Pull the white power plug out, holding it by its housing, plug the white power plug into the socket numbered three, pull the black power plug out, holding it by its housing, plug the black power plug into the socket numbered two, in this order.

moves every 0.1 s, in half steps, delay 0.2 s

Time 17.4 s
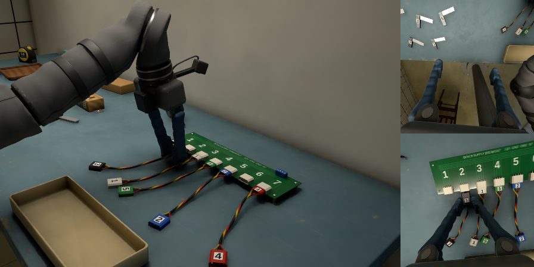C524 R488588417515598513565500424019e418550357 L400530427500600500556500417124e320479450

hold
hold
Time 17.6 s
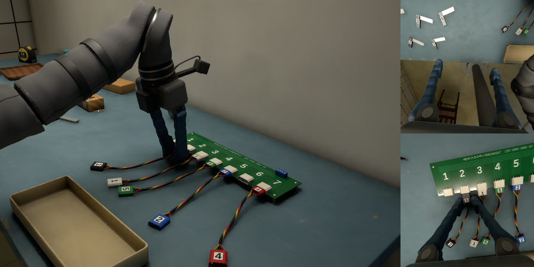C524 R489588417515598512565500424019e419550357 L400530427500600500556500417124e320479450

hold
R503498502
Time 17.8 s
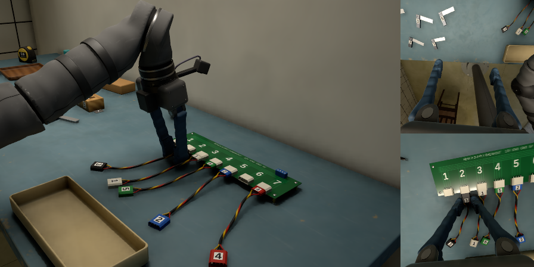C524 R489588417515598512565500424019e419549357 L399530427500600500556500417124e320479450

R499498497
R498498496
hold
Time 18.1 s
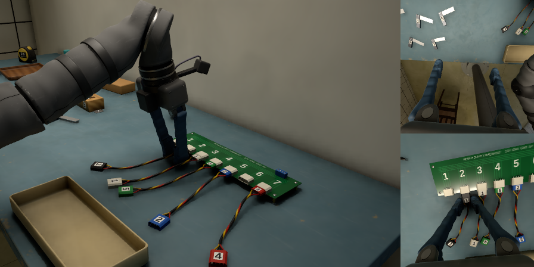C524 R489588417515598512565500424019e419549357 L400530427500600500556500417124e320479450

hold
R500500500
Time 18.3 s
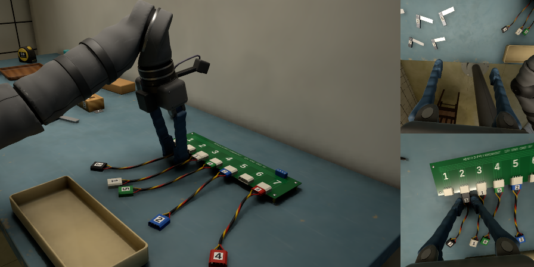C524 R489588417515598513565500424019e419550357 L400530427500600500556500417124e320479450

R503500502
R504500505
R506500506
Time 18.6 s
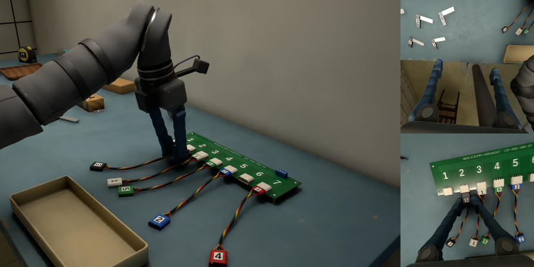C524 R489588417515598513565500424019e419550357 L400530427500600500556500417124e320479450

R506498506
hold
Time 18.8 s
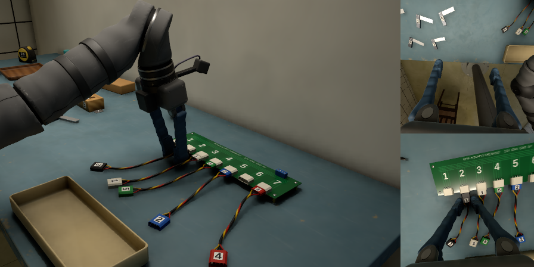C524 R489588417515598513565500424019e419550357 L400530427500600500556500417124e320479450

hold
R503498502
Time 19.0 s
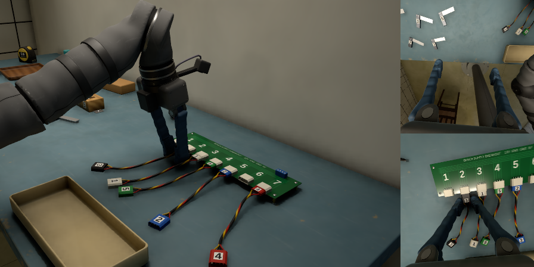C524 R489588417515598513565500424019e420549357 L400530427500600500556500417124e320479449

hold
hold
R506498506
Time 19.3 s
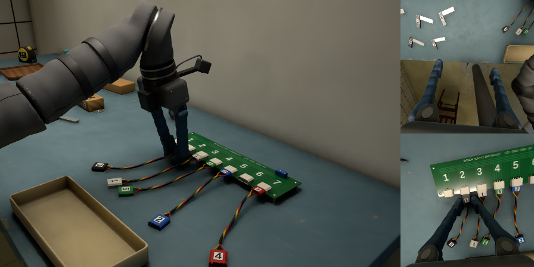C524 R490588418515598512565500424019e420549357 L400530427500600500556500417124e320479450

R509498508
R513498510
R513498513
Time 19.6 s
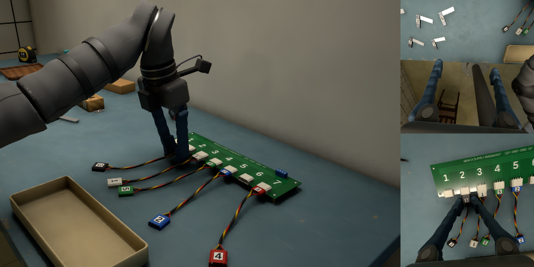C524 R490588418515598512565500424019e420549357 L400530427500600500556500417124e320479450

R513496513
R517496515
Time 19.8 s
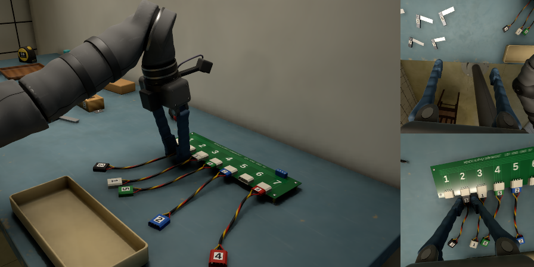C524 R490588418515598512565500424019e421548357 L399530427500600500556500417124e320479450

R519496516
R519494518
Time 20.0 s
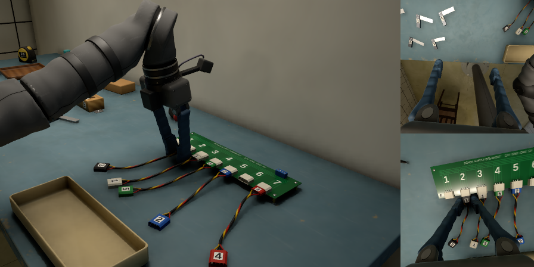C524 R491588418514598512565499424019e421548358 L399530427500600500556500417124e320479450

hold
hold
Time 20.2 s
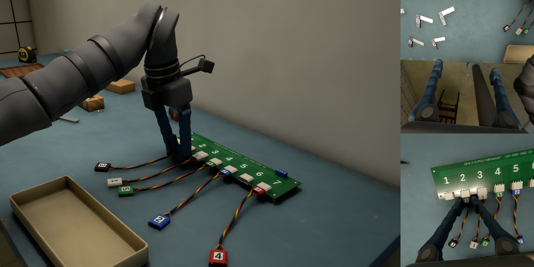C524 R491588419514598512566499424019e422547358 L399530427500600500556500417124e320479450

R511496509
R507496504
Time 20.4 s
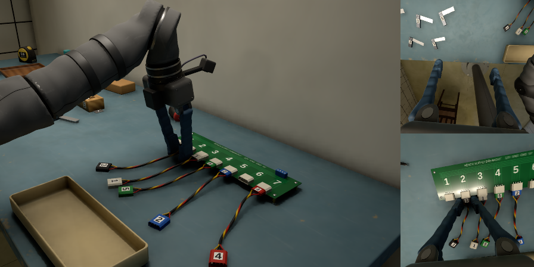C524 R491588419514598511565499424019e423547358 L399530427500600500556500417124e320479450

R502498501
R498500499
hold
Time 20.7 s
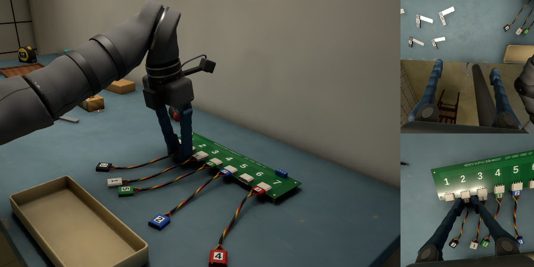C524 R491588419514598512565499424019e423547358 L399530427500600500556500417124e320479450

hold
hold
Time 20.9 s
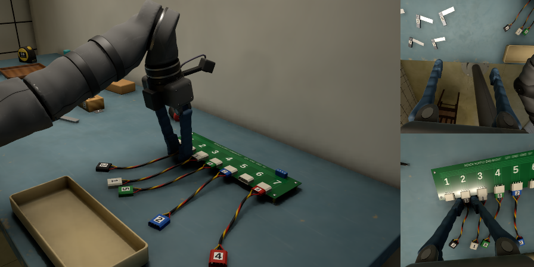C524 R491588419515598512565500424019e422548358 L400530427500600500556500417124e320479450

R498500499500500500510
R498500499500500500506
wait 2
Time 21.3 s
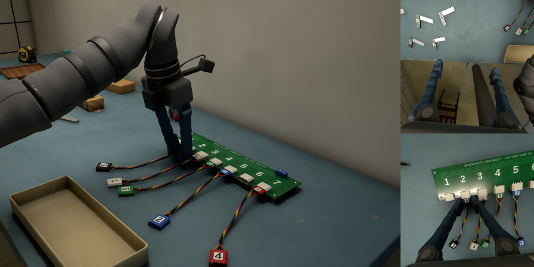C524 R491588419515598513565500424019e422548358 L400530427500600500556500417124e320479450

hold
hold
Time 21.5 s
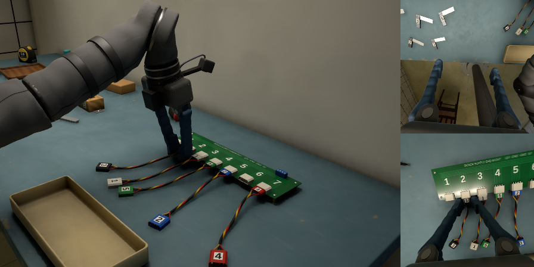C524 R491588419515598513565500424025e422548358 L400530427500600500556500417124e320479450

R500498500
R500488500
R500476500
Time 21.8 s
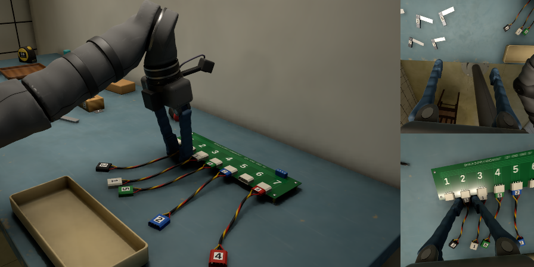C524 R491588419515598513565500424025e422548357 L400530427500600500556500417124e320479450

R498458499e499488513
R498442496
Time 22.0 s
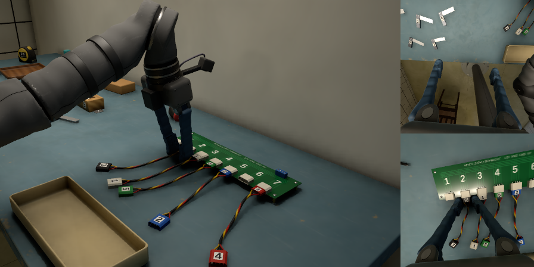C524 R491587419515598513565500424025e422548358 L400530427500600500556500417124e320479450

R494418494
R490400489
